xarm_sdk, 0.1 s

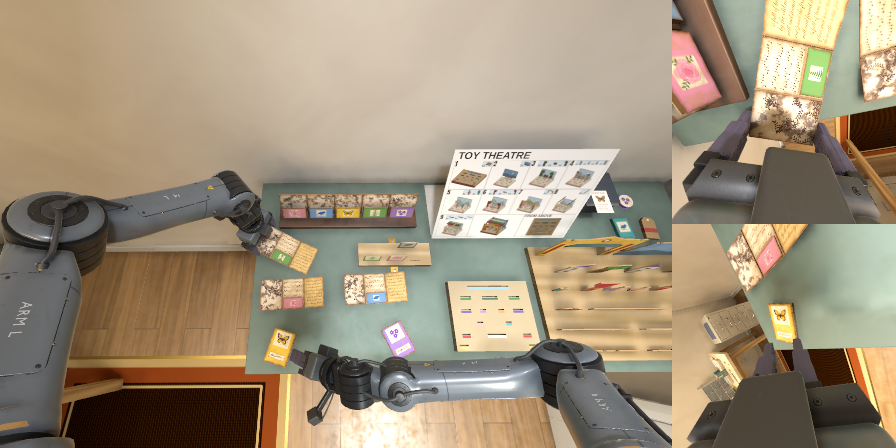R 170 88 88, 19 62 -76, -22 -73 -64, 26. L 499 221 48, 0 0 -100, -91 40 0, 88. Base. Head 0 69. Camera 216 0 889, 36 0 -93, 0 -100 0
right.set_servo_cartesian([170.3, 87.6, 87.7, -139.9, 0.0, -16.8])
right.set_gripper_position(234)
left.set_servo_cartesian([499.3, 221.1, 48.2, 179.9, 0.1, -113.8])
left.set_gripper_position(798)
base.move(0.0, 0.0, 0.0)
head.move(-0.1, 68.8)

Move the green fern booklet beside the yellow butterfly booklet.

right.set_servo_cartesian([170.4, 87.4, 87.7, -139.8, -0.1, -16.9])
left.set_servo_cartesian([499.5, 220.6, 71.6, 179.8, 0.1, -113.8])
left.set_gripper_position(763)
base.move(-0.2, 0.1, 0.0)
